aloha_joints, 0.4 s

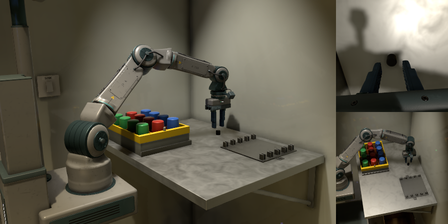R joints -26 48 -41 71 31 72 -104, 677 46 46, 0 0 -100, -100 0 0, 36. Torso joints 461. Base. Camera -288 -1002 413, 54 81 -21, 83 -56 -3
[-0.457, 0.831, -0.710, 1.235, 0.534, 1.263, -1.820, 0.32, 0.461, 0.000, 0.000, 0.000]

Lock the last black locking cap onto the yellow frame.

[-0.457, 0.855, -0.690, 1.278, 0.541, 1.188, -1.830, 0.32, 0.461, 0.000, 0.000, 0.000]
